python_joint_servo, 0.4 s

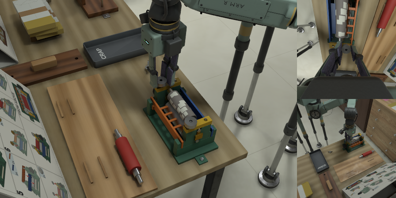R joints -46 113 78 101 65 97 49, 692 -73 903, 0 0 -100, 95 -31 0, 25. Torso joints 528. Camera 1224 328 1514, -54 -44 -72, -65 76 2
arm.servo_j([-0.809, 1.967, 1.358, 1.765, 1.143, 1.687, 0.863])
arm.gripper.move(0.025)
torso.move(0.528)

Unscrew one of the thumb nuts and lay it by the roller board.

arm.servo_j([-0.808, 1.973, 1.362, 1.764, 1.137, 1.685, -0.030])
arm.gripper.move(0.021)
